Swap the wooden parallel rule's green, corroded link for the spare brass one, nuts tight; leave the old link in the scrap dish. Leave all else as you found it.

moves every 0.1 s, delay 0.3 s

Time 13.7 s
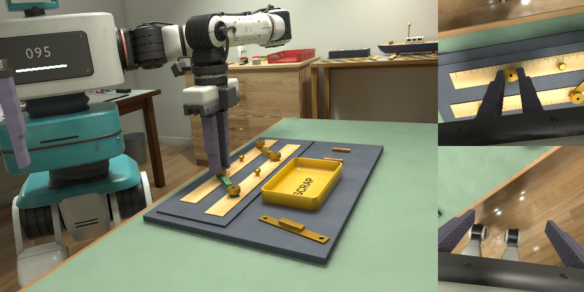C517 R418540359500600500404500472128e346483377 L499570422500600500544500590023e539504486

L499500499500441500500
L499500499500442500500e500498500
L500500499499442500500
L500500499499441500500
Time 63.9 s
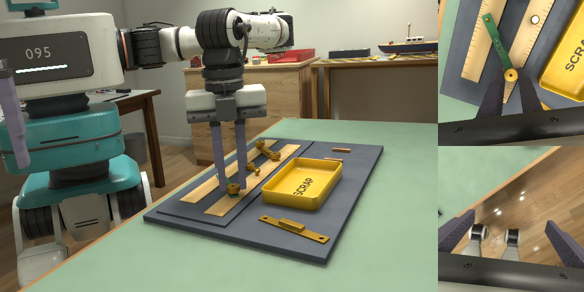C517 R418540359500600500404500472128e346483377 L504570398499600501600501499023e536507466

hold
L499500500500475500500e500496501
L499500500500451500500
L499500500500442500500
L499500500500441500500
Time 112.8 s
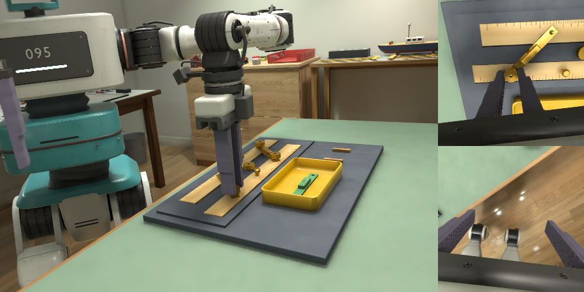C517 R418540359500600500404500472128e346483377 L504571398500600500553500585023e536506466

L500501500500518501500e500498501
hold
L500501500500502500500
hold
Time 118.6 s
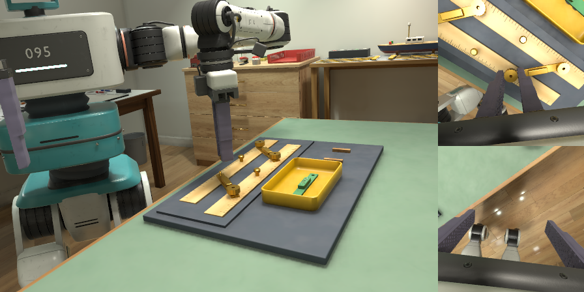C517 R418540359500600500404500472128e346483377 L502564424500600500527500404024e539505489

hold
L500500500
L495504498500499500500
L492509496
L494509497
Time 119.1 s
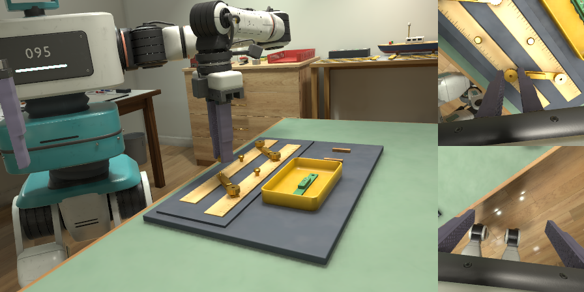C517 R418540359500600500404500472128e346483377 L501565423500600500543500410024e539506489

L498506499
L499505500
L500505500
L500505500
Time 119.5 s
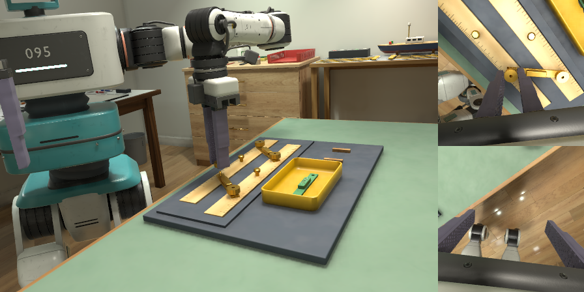C517 R418540359500600500404500472128e346483377 L499568422500600500544500410024e539506486

L500505500
L500504500
hold
hold
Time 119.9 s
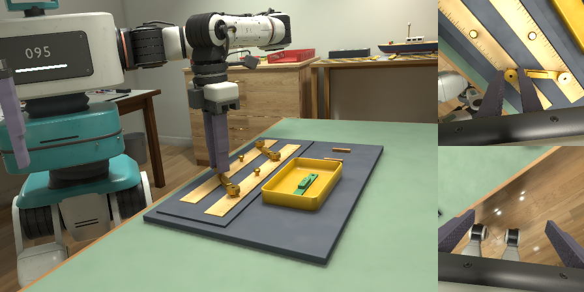C517 R418540359500600500404500472128e346483377 L499570422500600500544500410024e539507486

L500501500500525500500e499497499
L500501500500549500500
L500502500500558500500
L500502500500558500500
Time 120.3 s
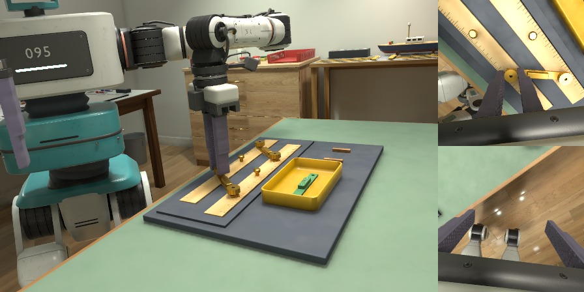C517 R418540359500600500404500472128e346483377 L499570422500600500540500408024e539507486

L500502500500558500500
L500502500500559500500
L500502499500559500500
Re500500501 L500502499500559500500e500497499
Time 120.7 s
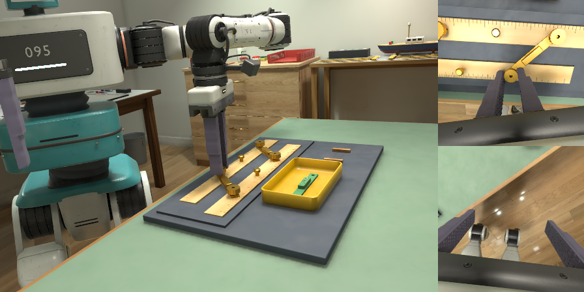C517 R418540359500600500404500472128e346483377 L499570422500600500456500410024e539506486

L500502499500559500500
L500502499499558500500
L499502499499558500500
L499502499500559500500
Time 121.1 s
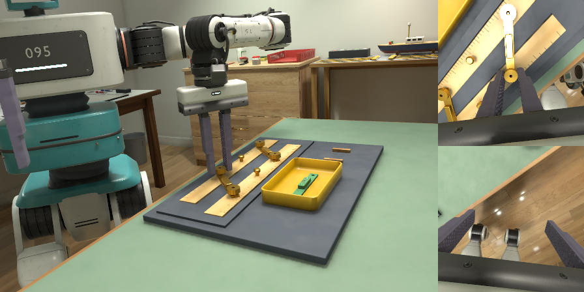C517 R418540359500600500404500472128e346483377 L499570422500600500403500478024e539506486

L499502499500559500500
L499502499500558500500
L499502499500559501500e499498501
L499502500500559501500
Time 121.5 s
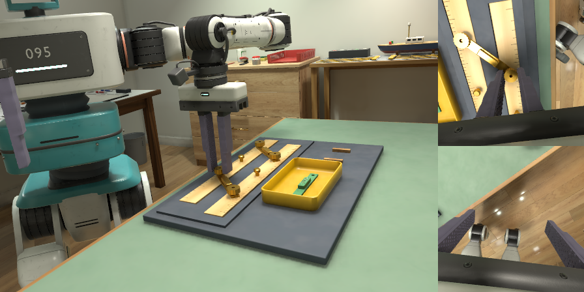C517 R418540359500600500404500472128e346483378 L499571422500600500421500561024e539507486

L499502500500558501500
L499502500500559500500
L499502500500559500500
L499502500500559501500
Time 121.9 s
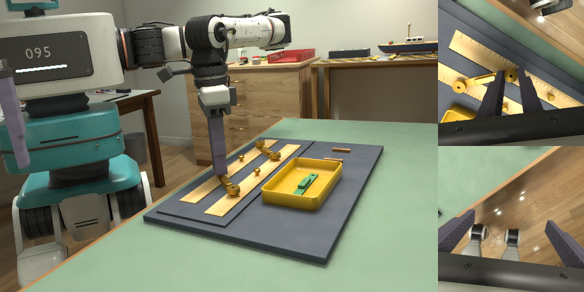C517 R418540359500600500404500472128e346483378 L499571422500600500497500600024e539506486

L499502500500559501500e499499501
L499502500500558500500
L499501500500558500500
L499501500501555501510
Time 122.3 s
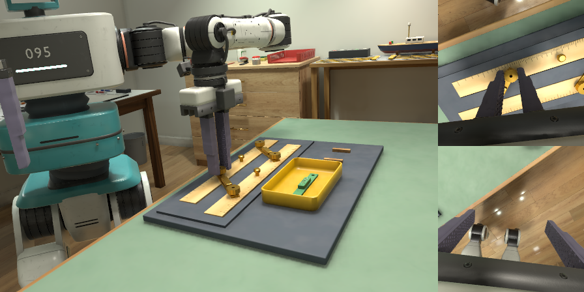C517 R418540359500600500404500472128e346483378 L499571422500600500575500566024e539507486

L499500501501534500508
L499500501500512500500
hold
hold
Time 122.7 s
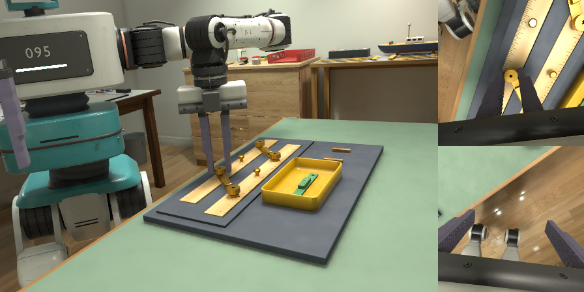C517 R418540359500600500404500472128e346483377 L499571422500600500600500491024e539507486

hold
L501500499500496500500
L501497499500475500500
L500494500500453500500e499496500
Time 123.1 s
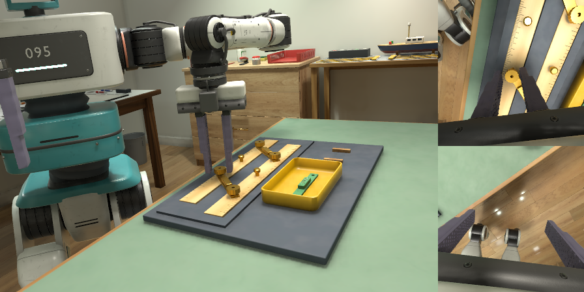C517 R418540359500600500404500472128e346483377 L498571422500600500599500486032e539507486

L500495500500444500500e500497501
L500499500500442500500e500499501
L500500500500441500500
L500500500500441500500
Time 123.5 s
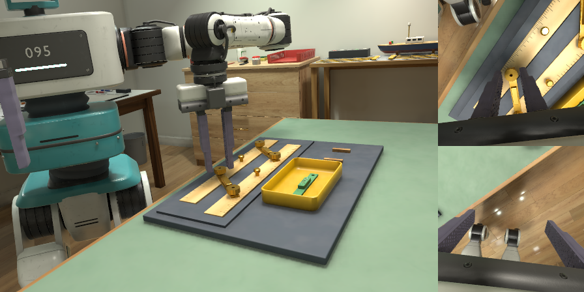C517 R418540359500600500404500472128e346483377 L499569422500600500595500533032e539506486

L500500500500442500500
L500500500500442500500
L499500500501442500500e500498499
L500500500501441500500
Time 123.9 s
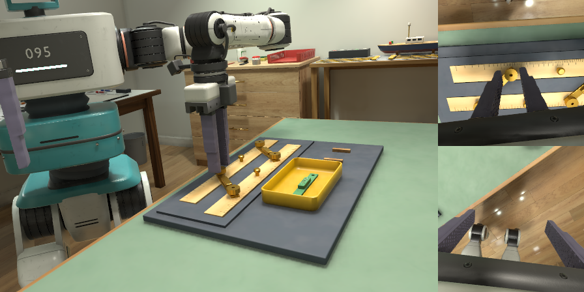C517 R418540359500600500404500472128e346483378 L499569422500600500535500594032e539506486

L500500500500441500500
L500501500500442500500
L500500500500442500500
L500500500500441500500e499497500
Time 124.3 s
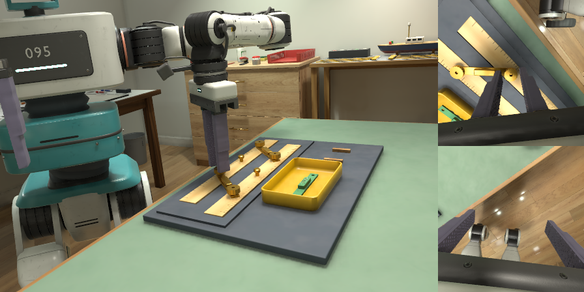C517 R418540359500600500404500472128e346483377 L499569422500600500449500586032e539506486

L500500500500441500500
L500500500500442500500
L500500500501442500500
L500500500500442500500
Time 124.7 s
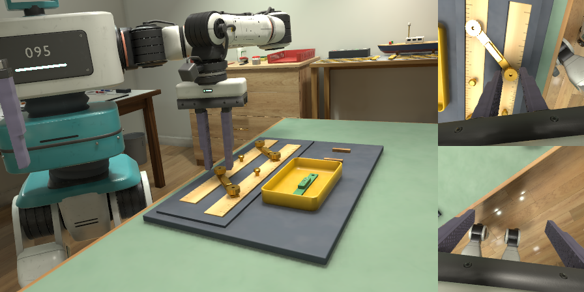C517 R418540359500600500404500472128e346483377 L499569422500600500401500515032e539506486

L500500500500441500500
L500500500500441500500e499498501
L500500500500442500500
L500500500500442500500
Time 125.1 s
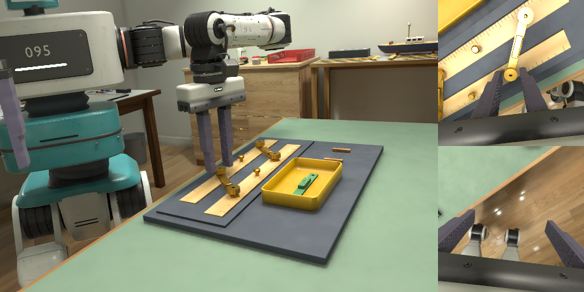C517 R418540359500600500404500472128e346483377 L499569422500600500425500434032e539506486

L500502500500441500500
L500504500500445500468
L499503500500466500500
hold
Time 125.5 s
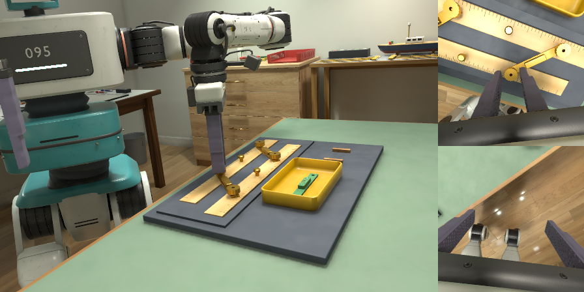C517 R418540359500600500404500472128e346483377 L499569422500600500504500400032e539506486

hold
L500500500500500500500
hold
hold
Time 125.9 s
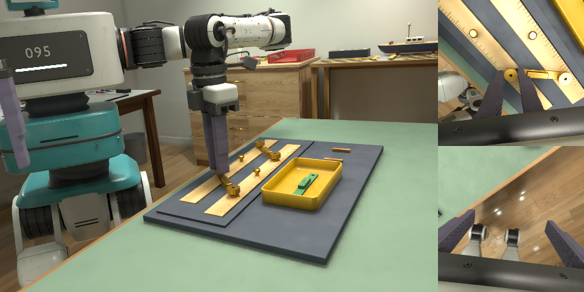C517 R418540359500600500404500472128e346483377 L499570422500600500544500410024e539506485

hold
L500500500500525500500e499496501
L500500500500549500500
L500500500500557500500
L500500500500558500500
L500500500500559501500
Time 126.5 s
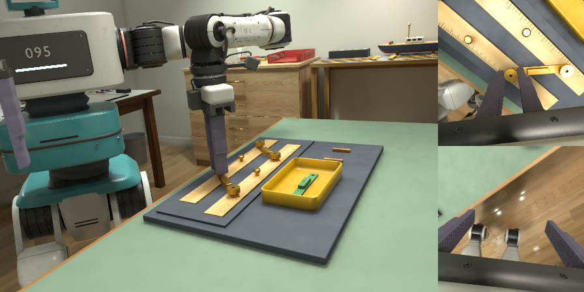C517 R418540359500600500404500472128e346483377 L499570422500600500520500402024e539506485

L500500500500559501500
L500500500500558500500
L500500500499558500500
L500500500499559500500e499498502
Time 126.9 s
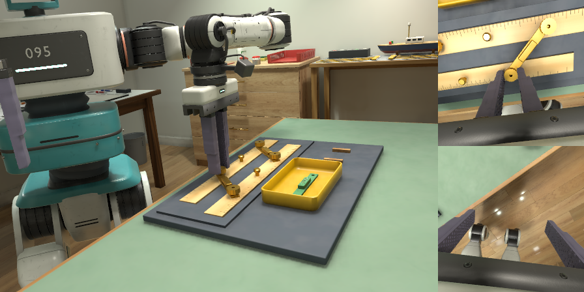C517 R418540359500600500404500472128e346483377 L499570422500600500437500422024e539506486

L500500499500559500500
L500500499500559500500
L500500499500558500500
L500500500500558500500
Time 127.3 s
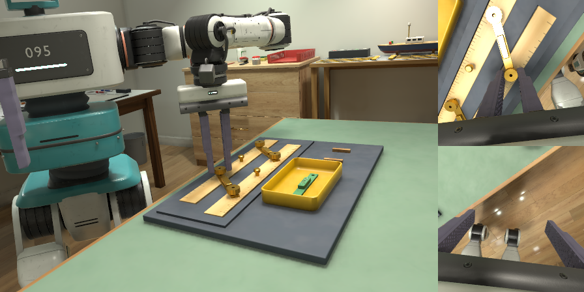C517 R418540359500600500404500472128e346483377 L499570422500600500400500499024e539506486

L499500500500559500500
Re500500501 L499500500500559501500e500497501
Re500503500 L499500500500559501500
L499500500500558500500
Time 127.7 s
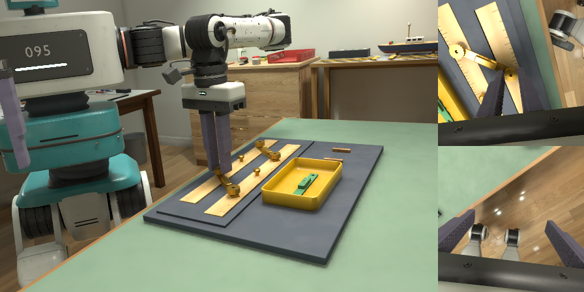C517 R418540359500600500404500472128e346483377 L499570422500600500436500576024e539507486

L499500500500558500500
L499500500500559500500
L499500500500559500500
L499500500500559500500
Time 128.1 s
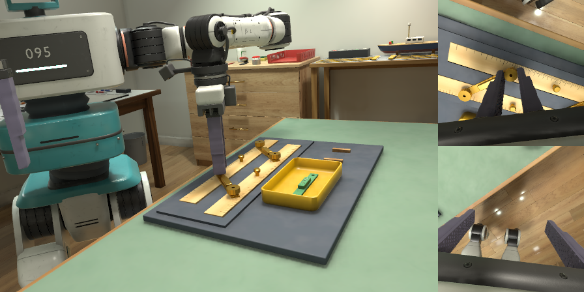C517 R418540359500600500404500472128e346483377 L499570422500600500518500598024e539506486

L499500500501558500500
L499500500501558500500e500498500
L499500500500555500510
L499500501500534500508
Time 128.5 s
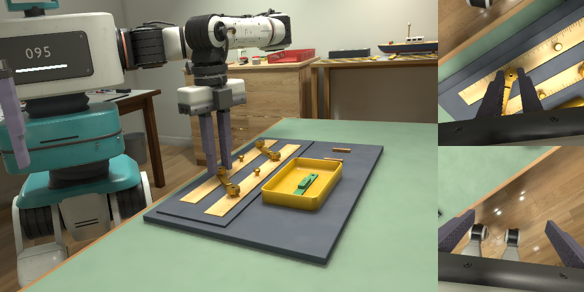C517 R418540359500600500404500472128e346483377 L499570422500600500588500548024e539507486

L500500501500512500500
hold
L500500500500496500500
L500498500500475500500
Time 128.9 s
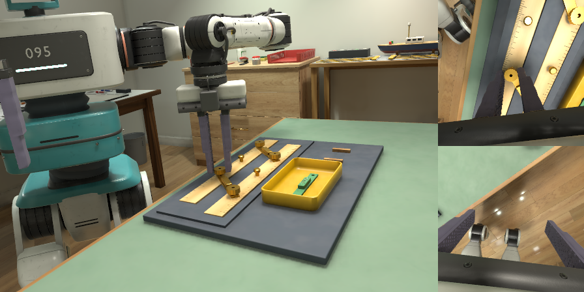C517 R418540359500600500404500472128e346483377 L499570422500600500599500487033e539506486

L500496500500453500500
L500497500500443500500
L500499500500442500500
L500500500500442500500e499497501
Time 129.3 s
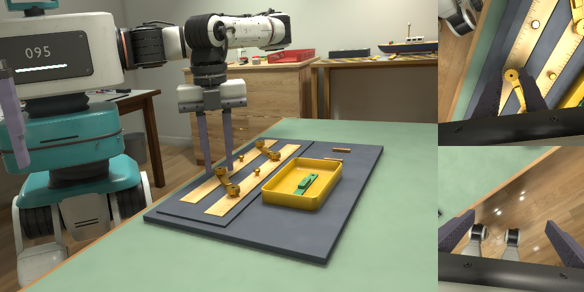C517 R418540359500600500404500472128e346483377 L499570422500600500599500512032e539507486

L500500500500442500500
L500500500500442500500
L500500500500441500500
L500500500500441500500
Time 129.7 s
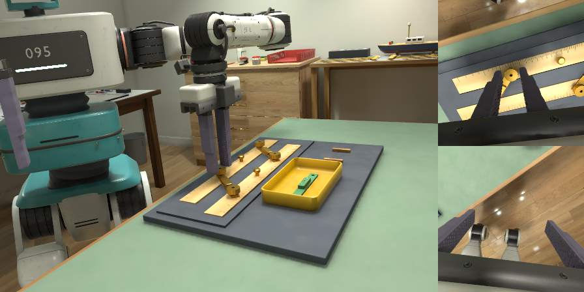C517 R418540359500600500404500472128e346483377 L499569422500600500554500584032e539506486

L500500500500442500500
L500500500500442500500e499498500
L500500500500442500500
L500500500500442500500
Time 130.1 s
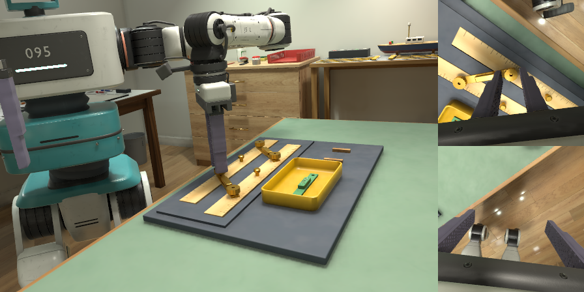C517 R418540359500600500404500472128e346483377 L499569422500600500470500595032e539506486

L500500500500441501500
L500500500500441501500
L500500500500442500500e499496500
L500500500500442500500
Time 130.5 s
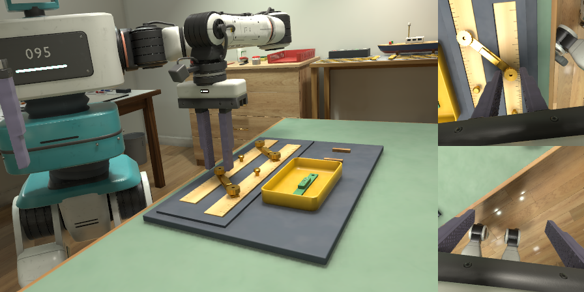C517 R418540359500600500404500472128e346483377 L499569422500600500407500537032e539506486

L500500500500442500500
L500500501501442500500
L500500500500441500500
L500500500500441500500
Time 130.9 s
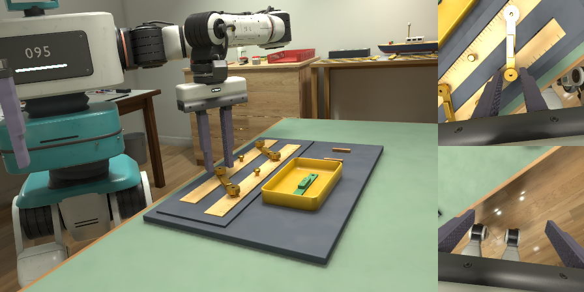C517 R418540359500600500404500472128e346483377 L499569422500600500412500452032e539505486

L500500500500442500500
L500502500500442500500
L500504500500446500468e499498501
L500503500500466500500
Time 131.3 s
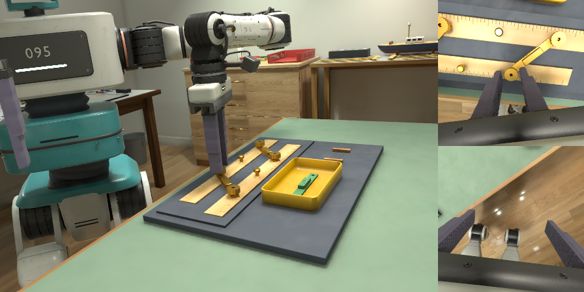C517 R418540359500600500404500472128e346483377 L499569422500600500482500402032e539506486

L500500500499488500500
hold
L500500500500500500500
hold
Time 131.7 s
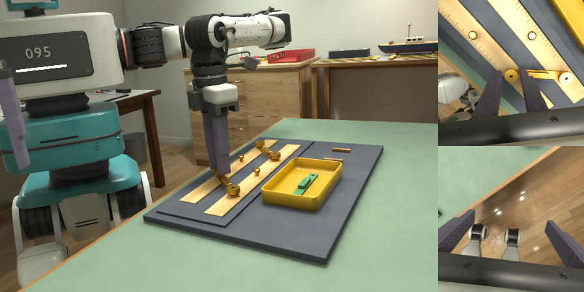C517 R418540359500600500404500472128e346483377 L499570422500600500543500410032e539506486

hold
hold
L500500500500525500500
L500500500500550500500
L500500500501558500500
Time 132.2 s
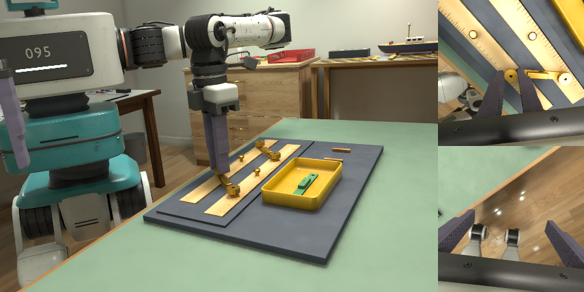C517 R418540359500600500404500472128e346483377 L499570422500600500544500410023e539506486

L500500500501558500500
L500500500500558500500
L500500500500558500500e499498500
L500500499500559500500
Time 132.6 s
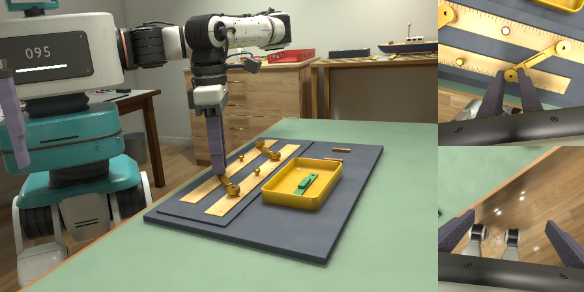C517 R418540359500600500404500472128e346483377 L499570422500600500476500403023e539506486

L499500499500559500500
L499500499500558500500
L499500499500558500500
L499500500500559500500e499498500
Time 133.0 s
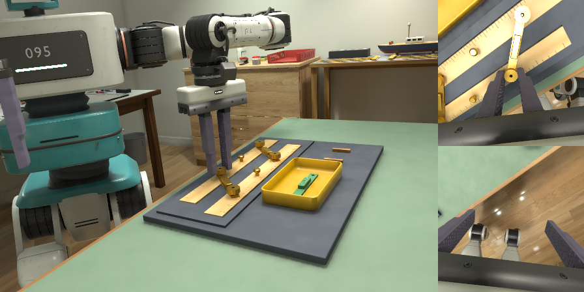C517 R418540359500600500404500472128e346483377 L499570422500600500410500457023e539506486

L499500500500559500500
L499500500500559500500
L499501500500559500500
L499501500500558500500
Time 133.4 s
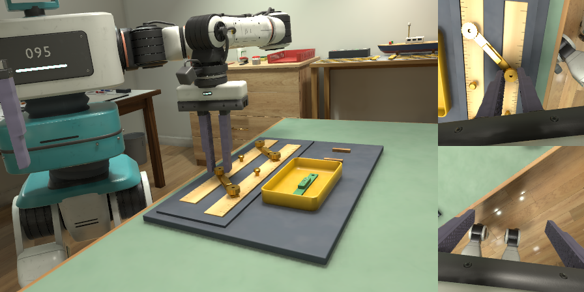C517 R418540359500600500404500472128e346483377 L499570422500600500410500543023e539506486

L499501500500558501500
L499501500500559501500e499498501
L499501500500559500500
L499501500500559500500
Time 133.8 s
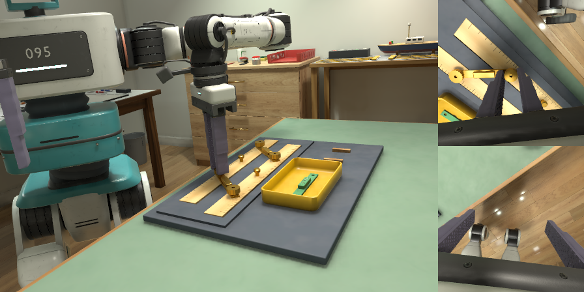C517 R418540359500600500404500472128e346483377 L499570422500600500475500597023e539507486

L499501500500558501500
L499501500500558501500
L499501500500559500500
L499501500500559500500e499498501
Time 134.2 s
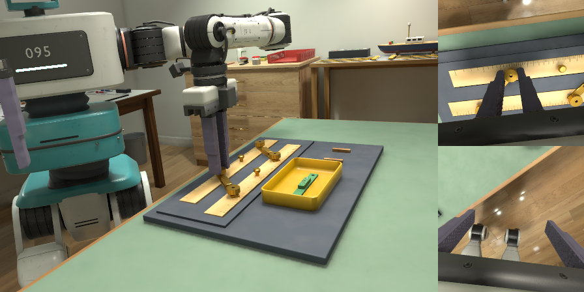C517 R418540359500600500404500472128e346483377 L499570422500600500560500580023e539506486

L499501500500554501510
L499501500500534501508
L499501500500512500500
L499501500500502500500
